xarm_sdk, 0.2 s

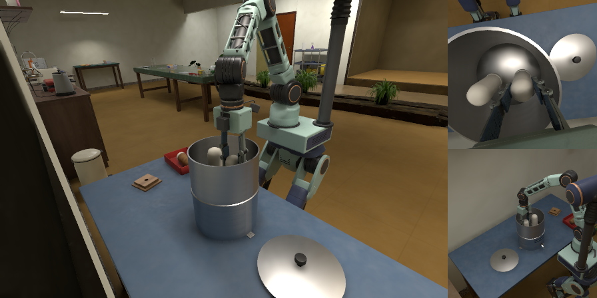R 471 147 245, 0 0 -100, -15 99 0, 49. Base. Camera 867 609 593, -55 -71 -43, -78 63 -4
arm.set_servo_cartesian([470.8, 146.7, 245.0, -179.8, -0.3, -171.2])
arm.set_gripper_position(300)
base.move(0.0, 0.0, 0.0)

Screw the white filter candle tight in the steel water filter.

arm.set_servo_cartesian([470.8, 146.6, 245.1, -179.8, -0.3, -201.7])
arm.set_gripper_position(240)
base.move(-0.1, 0.2, 0.0)
